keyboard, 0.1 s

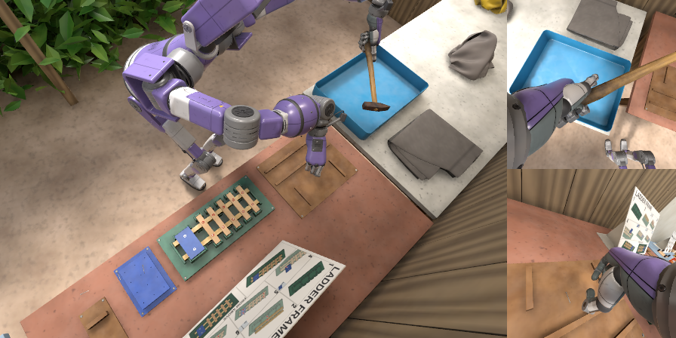R 283 908 439, 6 100 -7, -6 -6 -100, 11, tips 17 28 106, 18 63 108, 6 44 74, -10 40 66. L 435 773 860, -66 70 -26, -74 -65 14, 0, tips 64 -97 79, 22 -38 63, 6 -41 52, -12 -41 47. Base. Camera 1770, 7 90 42, 100 -8 0

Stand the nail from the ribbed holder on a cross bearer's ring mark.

R> d1 f1 w1 q4 x3
